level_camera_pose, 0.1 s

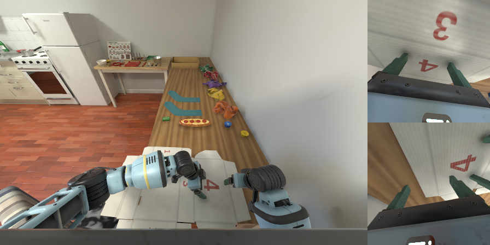R 246 572 236, -3 95 31, -100 -5 5, 100. L 93 620 253, 45 89 -2, 5 0 100, 101. Base. Head 0 41. Camera 638, 0 66 75, 100 0 0
R561643309497595531400495505100 L523655313545589498505500600101 B500500500 E500500

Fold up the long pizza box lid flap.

R561647309496595531400494504103 L523658313544590499505499600101 E500501
